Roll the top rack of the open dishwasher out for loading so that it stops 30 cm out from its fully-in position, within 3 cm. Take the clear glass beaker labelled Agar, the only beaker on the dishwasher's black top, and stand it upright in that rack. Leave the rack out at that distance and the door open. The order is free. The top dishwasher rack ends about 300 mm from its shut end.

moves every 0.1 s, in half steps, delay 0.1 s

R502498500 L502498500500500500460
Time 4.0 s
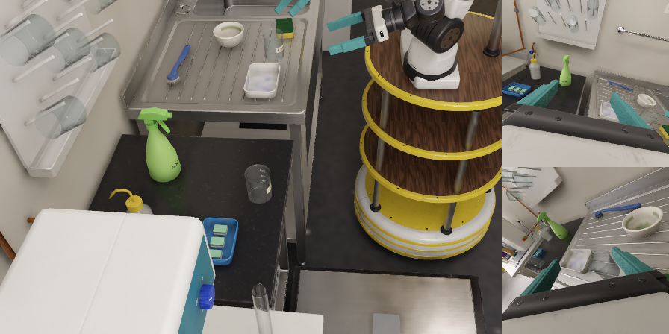C546 R504761682428543445459538583110e603659722 L534722580405529505506504600110e654658629

L496506490502498498460
L488516474507494493460
R502500500 L477528453513490490500
L467542432516486485471
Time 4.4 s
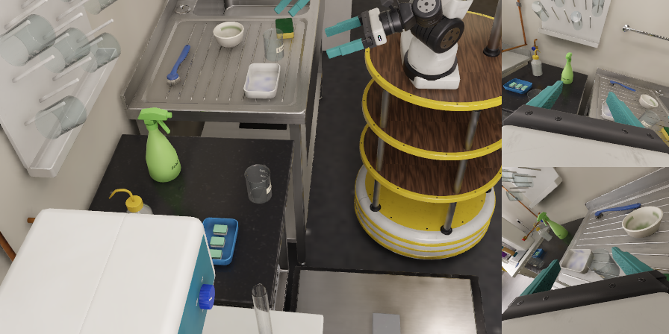C546 R504760682428543445459538583110e603659722 L531725576406533504504500600083e651657627

L463556421520484483500
L463562419522484482500
L467568420524482484500
L472572421524482484500
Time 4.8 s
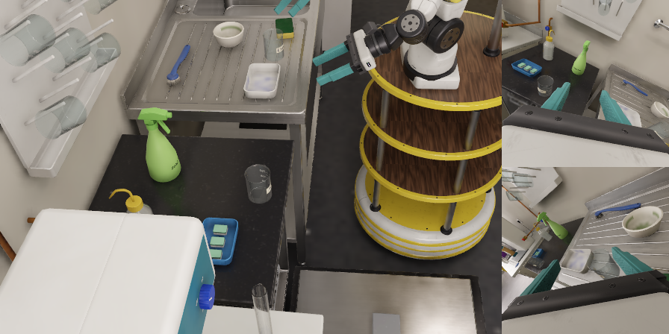C546 R504761682428543445459538583110e603659722 L523737559410545499491484598065e632654615

L476576425522482486500
L479578428522482488500
L483582430525482490500
L486584433525482490500
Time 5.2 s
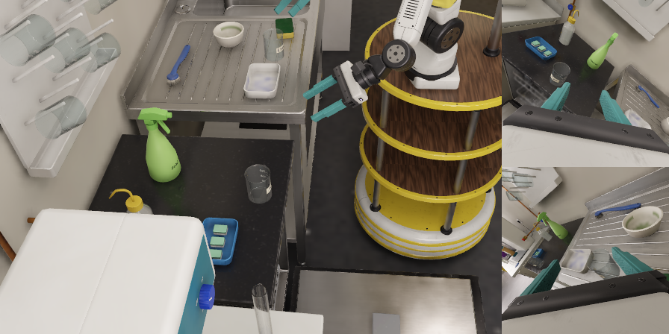C546 R504761682428543445459538583110e603659722 L517755542416554497477468592065e610657601

L490588437523482490500
L495590442523482492500
L499592443523480494500
L502592447525480494500
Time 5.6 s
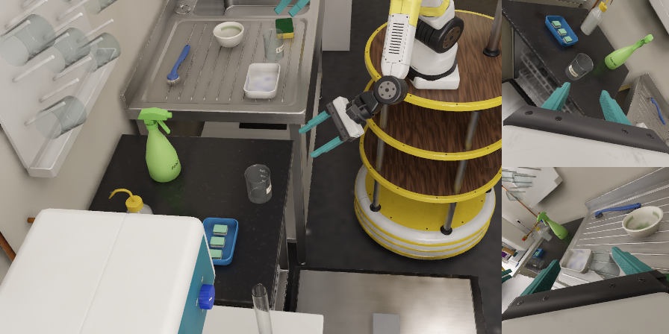C546 R504761682428543445459538583110e603659722 L514775528420560497462454580065e591667587

L505594451526480496500
L507596454524480496500
L512598458524480498500
L514598461526480498500
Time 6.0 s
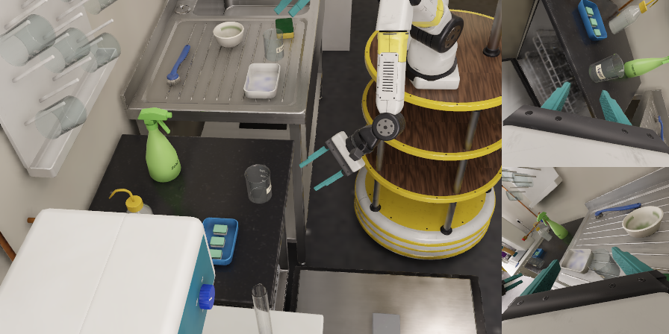C546 R504761682428543445459538583110e603659722 L515797517423564498450441563065e578682573

L515598463526478498500
L513600466524478500500
L510602470522480501500
L504602471522480501500
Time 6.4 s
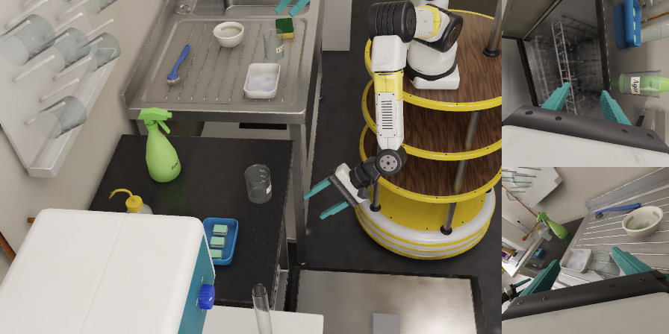C546 R504761682428543445459538583110e603659722 L517820509424565499441431541065e572700560

L494600475522480501500
L484600478520482501500
L473600482516484502500
L461596486512486502500
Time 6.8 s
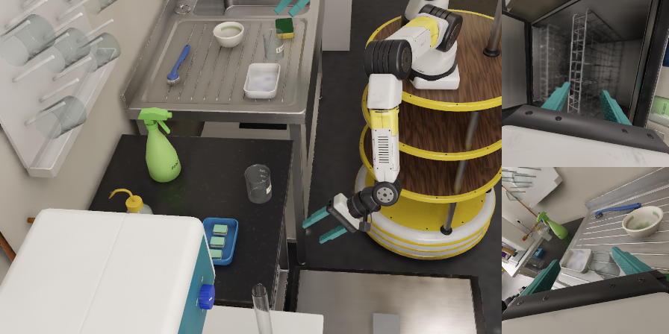C546 R504761682428543445459538583110e603659722 L514843503424565500437425521065e570721550

L448590492508488501500e475596494
L437584498506492501500e470594505
L428574503504494501500
L426562507
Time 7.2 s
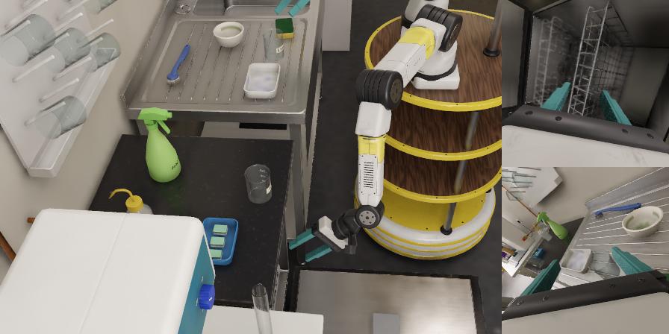C546 R504761682428543445459538583110e603659722 L502863502423564500436423510065e566743548

L435546510
L449532512
L471516509
hold
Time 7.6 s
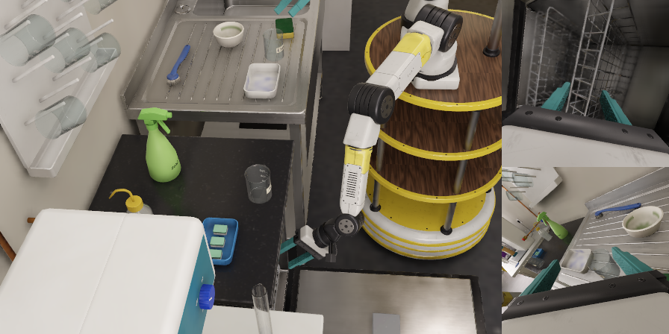C546 R504761682428543445459538583110e604659722 L489874504423564499436423509065e561757550

hold
hold
L500498502
L496500501
L484512498
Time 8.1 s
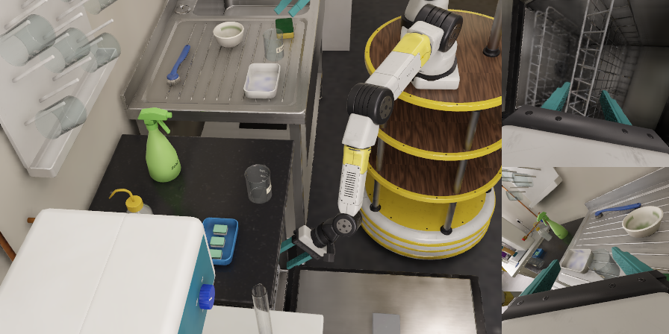C546 R504761682428543445459538583110e604659722 L489874504423564498436423510065e561758551

L469526497
L457536497
L453538497
L461530498
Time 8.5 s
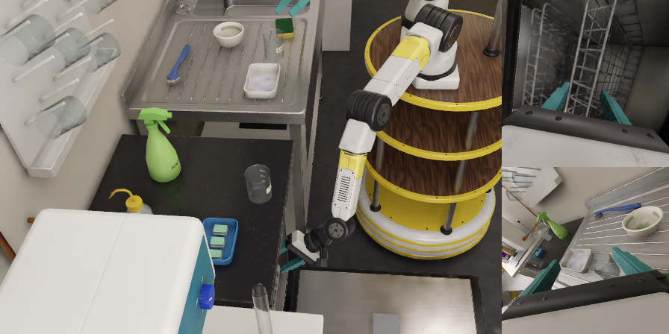C546 R504761682428543445459538583110e604659722 L482880503423564499436424510065e560767553

L474520500
L488508500
hold
hold
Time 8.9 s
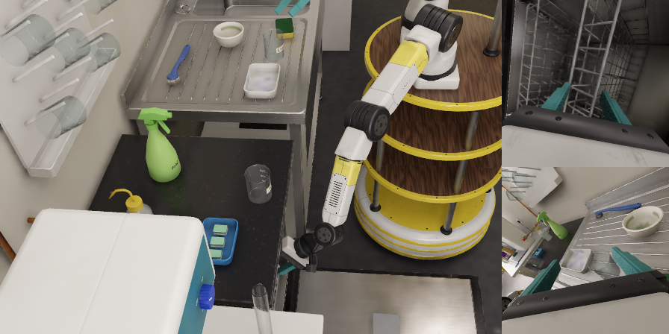C546 R504761682428543445459538583110e604659722 L476885503423564499436424510065e560778556

hold
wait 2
L502496502
hold
L502496502
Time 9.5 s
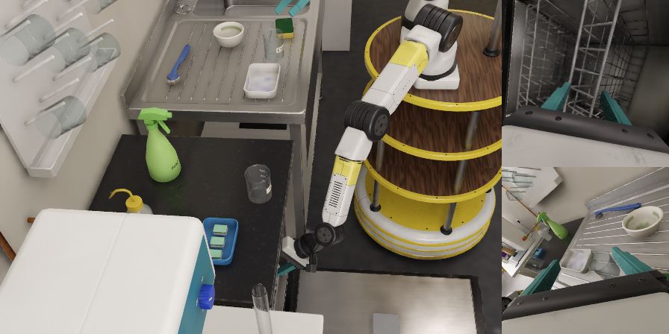C546 R504761682428543445459538583110e604659722 L476885503423564498436424510065e560777555

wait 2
L502496502500500500460
L502496502500500500460
L502496502500500500460
hold
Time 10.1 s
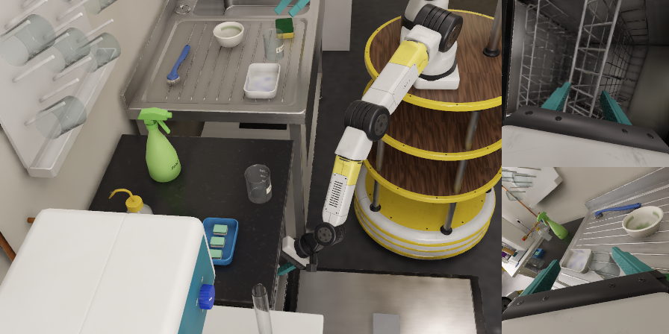C546 R504761682428543445459538583110e604659722 L476885503423564498436424510065e560777555

L500496500500500500471
L506504501
L508506501
L522506499
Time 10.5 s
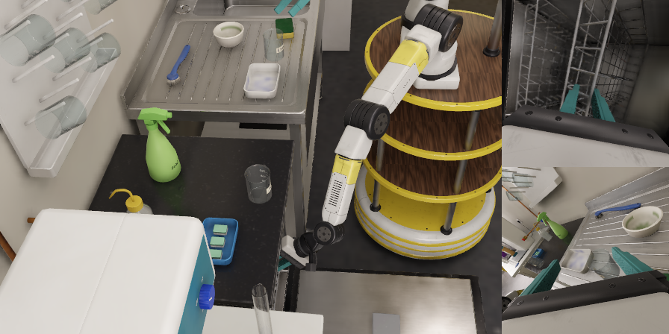C546 R504761682428543445459538583110e604659722 L476883503423564499436423509027e560776555

L540506496
L562506493e512484486
L575506490
L585506489
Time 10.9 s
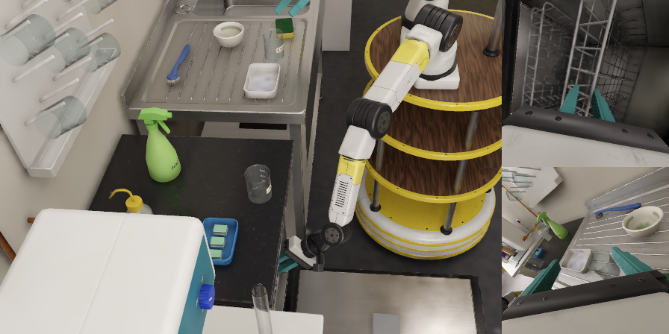C546 R504761682428543445459538583110e603659722 L483883502423564499436423510027e562773553

L591508488
L593508488
L593508488e533490477
L593508488e533494479
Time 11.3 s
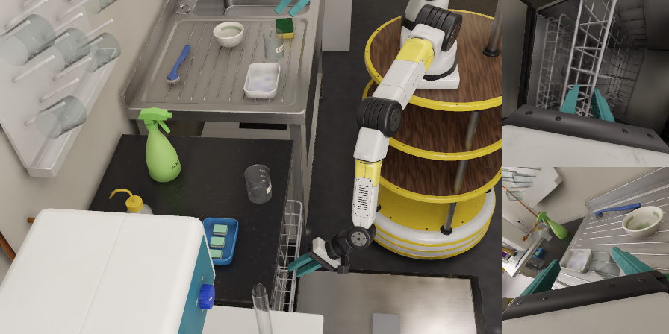C546 R504761682428543445459538583110e603659722 L501883499423564499437423510027e568767547

L593508488e535498478
L593508488e539500478
L593508488e541502479
L593508488e542504481
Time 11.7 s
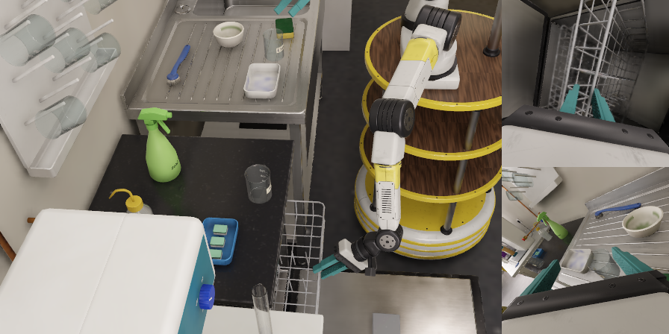C546 R504761682428543445459538583110e603659722 L521883496423564499437423510027e576764542

L591508488e542506481
L585508489e540508484
L575508488e536510486
L557508491e529510491
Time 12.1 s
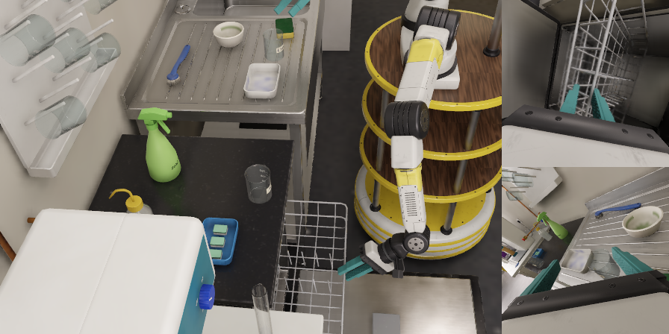C546 R504761682428543445459538583110e603659722 L540883494423564499437423510027e585764537

L540508494498498500500e519510495
L520508497
L508508499
hold
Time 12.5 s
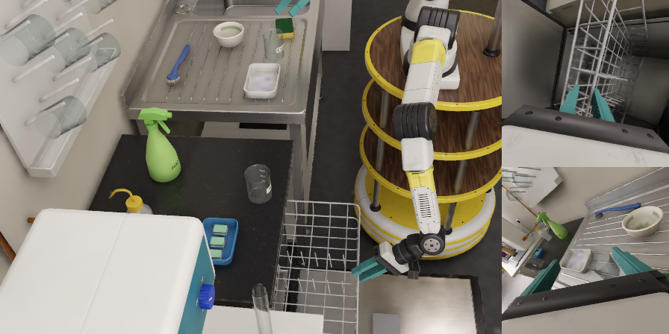C546 R504761682428543445459538583110e603659722 L548883492423564499437423509027e589765536

hold
L502508500498500500540
L502508500498500500540
L502508500500498500540
L502508500500498498540
L500500500498500500540
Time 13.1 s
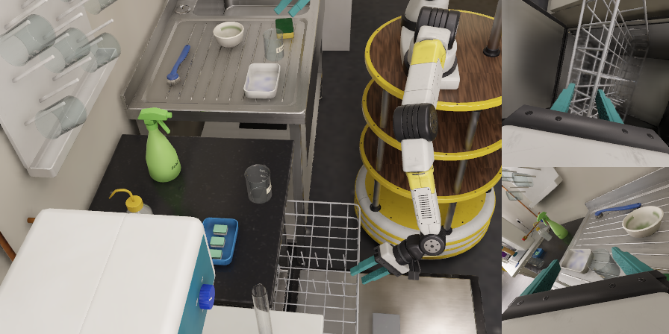C546 R504761682428543445459538583110e603659722 L549885492423564499436423509057e590765536

L502496502498500500540
L502496502500500500535
hold
L502494500
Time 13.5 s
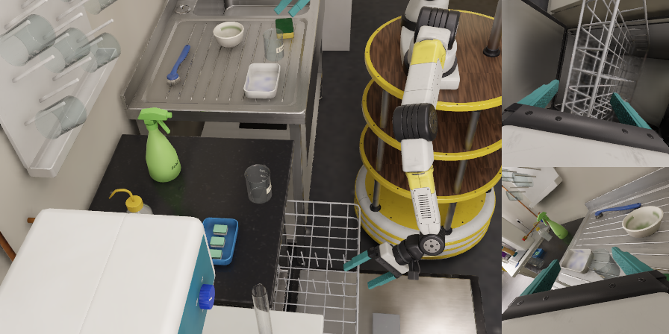C546 R504761682428543445459538583110e603659722 L549885492423564498436424509110e589765536

L502476502
L502452502498500500500
L500424502496502501500
L498406502494504499500
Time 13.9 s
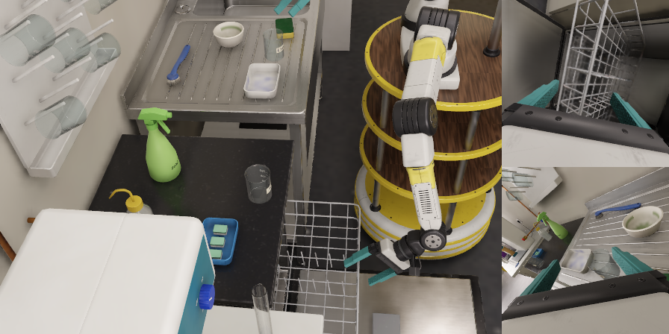C546 R504761682428543445459538583110e603659722 L549878492423564498436424510110e589760535

L495396505487506494500e468394515
L487392506478510491500e460388526
L479394509474512490500e461388536
L475396510474512490500e464390544
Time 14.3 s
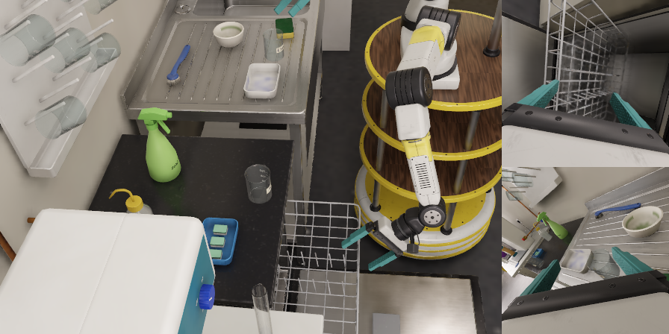C546 R504761682428543445459538583110e603659722 L547855493426567493433429523110e583737539

L472396512474512490500
L468396513472512490500
L468398513472510488500
L466398513474510488500
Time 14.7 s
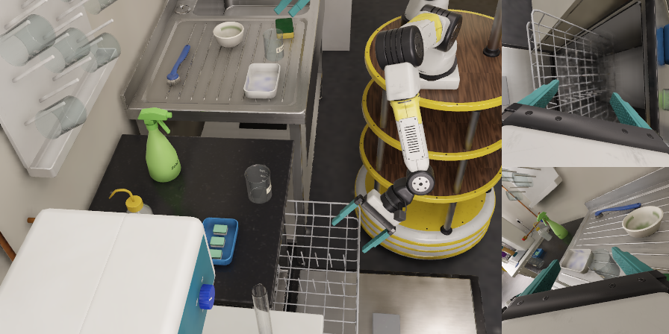C546 R504761682428543445459538583110e603659722 L540832495431570484431442543110e577713550

L464400516474512490500
L460402518474512490500
L457404523474510490500e492424578
L452408528472510490500
